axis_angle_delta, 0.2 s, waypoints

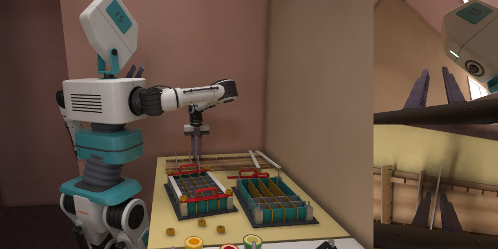R 444 -220 866, 0 0 -100, 54 -84 0, 20. L 233 -26 1330, -14 -65 74, -92 36 14, 30. Base. Camera -838 -883 1347, 85 48 -21, 48 -87 -3

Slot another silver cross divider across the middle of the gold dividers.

right position: 0.0 0.0 -0.1
left position: 0.0 0.0 0.0
base: 0.0 0.0 0.0
